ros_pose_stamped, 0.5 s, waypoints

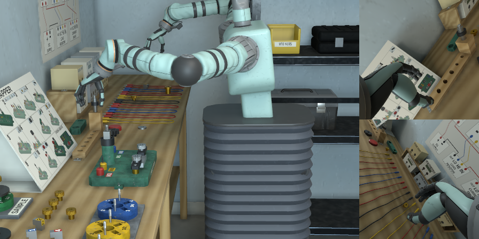R 403 -443 217, 0 0 -100, 94 35 0, 39, tips 13 14 104, 20 65 106, 5 65 106. L 542 305 167, 0 1 -100, -98 21 0, 54, tips 13 -6 105, 20 -73 105, 6 -72 106. Base. Camera 130 2209 617, 6 -96 -26, -100 -6 -1
right_pose: {position: {x: 0.4029, y: -0.4429, z: 0.2175}, orientation: {x: -0.572, y: -0.820, z: 0.000, w: 0.002}}
right_gripper: {position: 0.0386}
right_thumb: {thumb_x: 0.0128, thumb_y: 0.0139, thumb_z: 0.1041}
right_index: {index_x: 0.0199, index_y: 0.0651, index_z: 0.1058}
right_middle: {middle_x: 0.0051, middle_y: 0.0650, middle_z: 0.1055}
left_pose: {position: {x: 0.5422, y: 0.3048, z: 0.1667}, orientation: {x: -0.629, y: 0.777, z: 0.004, w: 0.001}}
left_gripper: {position: 0.0536}
left_thumb: {thumb_x: 0.0130, thumb_y: -0.0061, thumb_z: 0.1045}
left_index: {index_x: 0.0203, index_y: -0.0726, index_z: 0.1055}
left_middle: {middle_x: 0.0056, middle_y: -0.0722, middle_z: 0.1055}
base: {forward: 0.0000, left: 0.0000, turn_left: 0.000}

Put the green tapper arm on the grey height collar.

right_pose: {position: {x: 0.4029, y: -0.4434, z: 0.2171}, orientation: {x: -0.572, y: -0.820, z: 0.000, w: 0.002}}
right_gripper: {position: 0.0390}
right_thumb: {thumb_x: 0.0130, thumb_y: 0.0139, thumb_z: 0.1041}
right_index: {index_x: 0.0200, index_y: 0.0651, index_z: 0.1058}
left_pose: {position: {x: 0.6186, y: 0.1242, z: 0.1783}, orientation: {x: -0.675, y: 0.737, z: 0.001, w: 0.004}}
left_gripper: {position: 0.0539}
left_thumb: {thumb_x: 0.0130, thumb_y: -0.0059, thumb_z: 0.1045}
left_index: {index_x: 0.0203, index_y: -0.0728, index_z: 0.1055}
left_middle: {middle_x: 0.0056, middle_y: -0.0724, middle_z: 0.1056}
base: {forward: 0.0000, left: -0.0001, turn_left: 0.000}
